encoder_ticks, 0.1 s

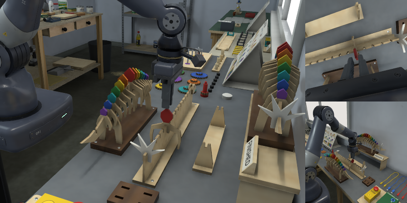R joints -12 36 84 0 60 12, 516 100 157, 0 0 -100, 0 -100 0, 15. Torso joints 505. Base. Camera 721 -600 491, -30 86 -42, 94 35 4
1907,2455,3002,2045,2735,2188,15,505,0,0,2048

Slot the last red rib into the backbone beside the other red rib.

1906,2474,3015,2045,2703,2189,15,505,0,0,2048
